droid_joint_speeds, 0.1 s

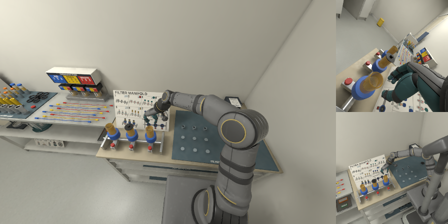R joints 9 27 47 97 16 41 -64, 417 310 1031, 0 1 -100, 8 100 1, 29, tips 12 19 104, 18 60 106, 3 60 106. Torso joints 578. Base. Camera 19 168 1550, 68 8 -73, 11 -99 0

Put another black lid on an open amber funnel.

[0.75, -0.27, 0.10, 0.44, 0.41, -0.08, -0.46, 0.64, 0.000, 0.000, 0.000, 0.000, 0.000, 0.000, 0.000, 0.000, 0.000, 0.000, 0.000, 0.000, 0.00]
